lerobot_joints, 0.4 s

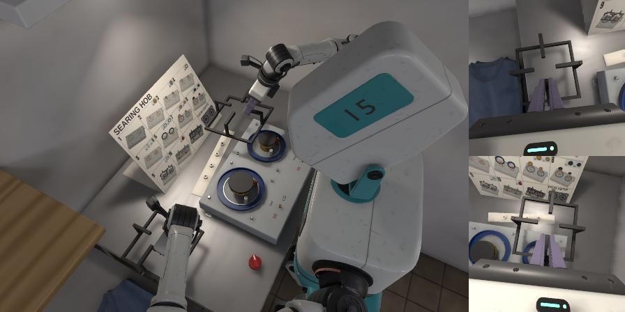R joints 94 79 -73 129 -93 95 57, 407 -341 207, 33 -5 -94, -14 -99 0, 10. L joints 107 41 -111 115 -101 68 -112, 488 149 110, 33 -5 -94, -15 -99 0, 10. Torso joints 384. Base. Camera 184 416 1032, 20 -55 -81, -94 -33 -1
{"right_j1.pos": 93.6, "right_j2.pos": 79.4, "right_j3.pos": -73.3, "right_j4.pos": 129.2, "right_j5.pos": -93.4, "right_j6.pos": 94.8, "right_j7.pos": 56.5, "right_grip.pos": 8, "left_j1.pos": 106.9, "left_j2.pos": 41.2, "left_j3.pos": -110.6, "left_j4.pos": 115.4, "left_j5.pos": -101.2, "left_j6.pos": 68.1, "left_j7.pos": -111.5, "left_grip.pos": 8, "t1.pos": 383.6, "forward.pos": 0.0, "left.pos": 0.0, "turn_left.pos": 0.0}

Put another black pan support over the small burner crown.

{"right_j1.pos": 92.0, "right_j2.pos": 79.0, "right_j3.pos": -74.0, "right_j4.pos": 130.9, "right_j5.pos": -95.4, "right_j6.pos": 93.0, "right_j7.pos": 58.5, "right_grip.pos": 0, "left_j1.pos": 107.1, "left_j2.pos": 41.7, "left_j3.pos": -110.6, "left_j4.pos": 116.8, "left_j5.pos": -102.6, "left_j6.pos": 68.0, "left_j7.pos": -110.3, "left_grip.pos": 0, "t1.pos": 384.1, "forward.pos": 0.0, "left.pos": -0.1, "turn_left.pos": 0.0}
